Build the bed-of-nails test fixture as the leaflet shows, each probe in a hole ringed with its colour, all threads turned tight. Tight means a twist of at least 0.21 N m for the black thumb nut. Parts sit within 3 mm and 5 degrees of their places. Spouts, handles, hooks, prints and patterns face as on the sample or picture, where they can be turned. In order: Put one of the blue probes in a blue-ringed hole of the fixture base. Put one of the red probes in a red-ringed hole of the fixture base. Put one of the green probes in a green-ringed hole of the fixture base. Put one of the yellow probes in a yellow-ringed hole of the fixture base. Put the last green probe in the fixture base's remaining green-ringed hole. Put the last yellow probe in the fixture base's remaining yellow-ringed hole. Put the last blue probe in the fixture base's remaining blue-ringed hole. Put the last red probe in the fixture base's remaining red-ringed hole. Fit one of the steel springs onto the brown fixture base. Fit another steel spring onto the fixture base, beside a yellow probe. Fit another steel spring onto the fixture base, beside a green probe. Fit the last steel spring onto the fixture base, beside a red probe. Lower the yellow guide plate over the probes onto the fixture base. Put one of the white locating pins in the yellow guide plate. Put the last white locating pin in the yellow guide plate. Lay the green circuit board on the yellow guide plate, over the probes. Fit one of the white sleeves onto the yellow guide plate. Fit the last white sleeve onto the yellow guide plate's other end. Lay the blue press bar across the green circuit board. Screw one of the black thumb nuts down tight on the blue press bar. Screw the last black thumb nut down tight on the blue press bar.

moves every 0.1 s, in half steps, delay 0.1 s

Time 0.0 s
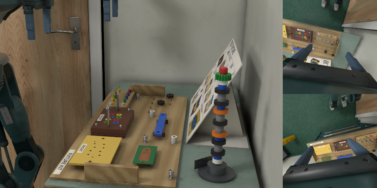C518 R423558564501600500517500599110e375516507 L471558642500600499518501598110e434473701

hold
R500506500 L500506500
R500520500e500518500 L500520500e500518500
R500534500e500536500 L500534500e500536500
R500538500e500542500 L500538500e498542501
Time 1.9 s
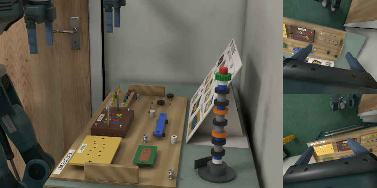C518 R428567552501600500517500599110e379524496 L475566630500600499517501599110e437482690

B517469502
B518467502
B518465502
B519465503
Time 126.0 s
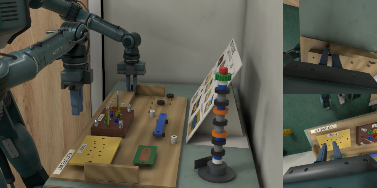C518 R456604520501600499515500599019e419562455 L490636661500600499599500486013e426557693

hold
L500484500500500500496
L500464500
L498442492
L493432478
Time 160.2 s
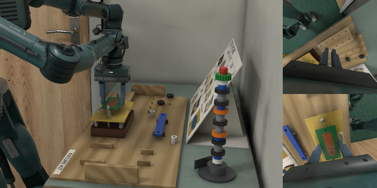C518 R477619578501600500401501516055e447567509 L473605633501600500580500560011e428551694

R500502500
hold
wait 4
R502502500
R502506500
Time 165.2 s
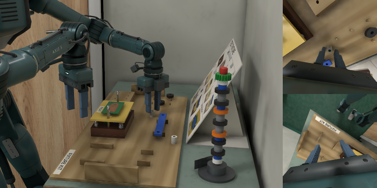C518 R456604520501600500441501580064e420561455 L510635602500600500580500560028e455571653

hold
hold
L500500500500500500483
hold
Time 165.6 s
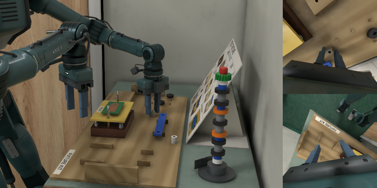C518 R456604520501600500441501580064e420561455 L510636602500600499580500560025e455572653

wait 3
L500500500500500500492
hold
hold
L498484500
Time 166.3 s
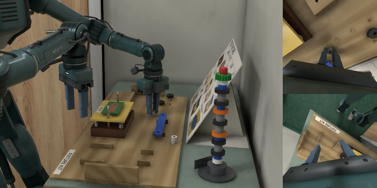C518 R456604520501600500441501580064e420561455 L510636602500600499580501560017e455572653

L492464498
L476442495
L456430492
L438432492
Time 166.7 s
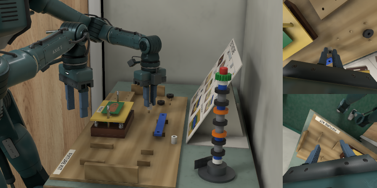C518 R456604520501600500441501580064e420561455 L504624601501600499580500560017e455569658

L424440489e489486532
L419444487
L421446487
L431454489
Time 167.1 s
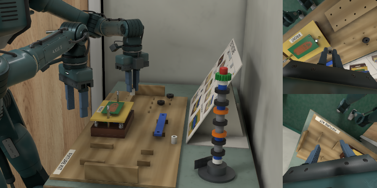C518 R456604520501600500441501580064e420561455 L486610598501600499580500560017e452567664

L446466492
L466486495
L484506497
L494512498
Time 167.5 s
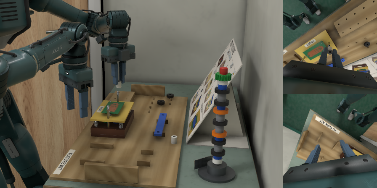C518 R456604520501600500441501580064e420561455 L479607597500600500580500560017e451567665

L498508498
L500504500
L500504500
hold
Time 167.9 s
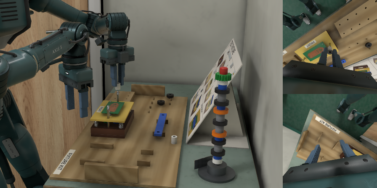C518 R456604520501600500441501580064e420561455 L479608597500600499580500560017e451567665

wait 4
L500502500
L500504500
L500508500
L500510500
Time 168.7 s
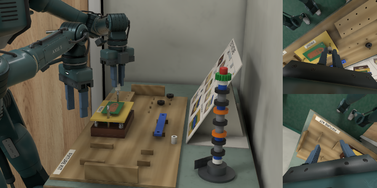C518 R456604520501600500441501580064e420561455 L479609597500600499580500560017e451568666

L500510500
L500510500
L500510500
L500510500
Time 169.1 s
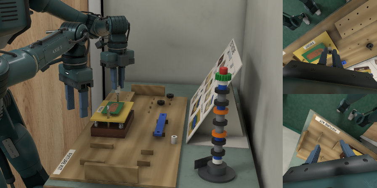C518 R456604520501600500441501580064e420561455 L479612597500600500580500560017e450568666

L500510500
L500510500
L500510500
L500510500
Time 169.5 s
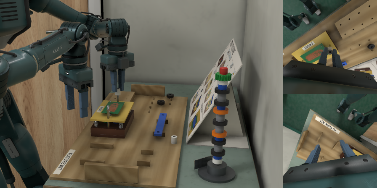C518 R456604520501600500441501580064e420561455 L479614597500600500580500560017e450569666

L500510500
L500510500
L500510500
L500510500
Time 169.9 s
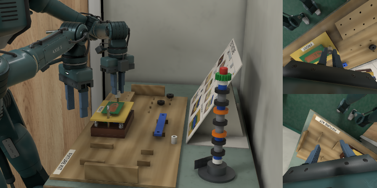C518 R456604520501600500441501580064e420561455 L479616597500600499580500560017e449570666

L500510500
L500510500
L500510500
L500512500
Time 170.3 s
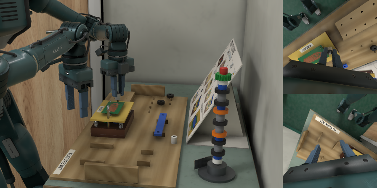C518 R456604520501600500441501580064e420561455 L479618597500600500580500560017e449571666

L500512500
L500510500
L500506500
hold
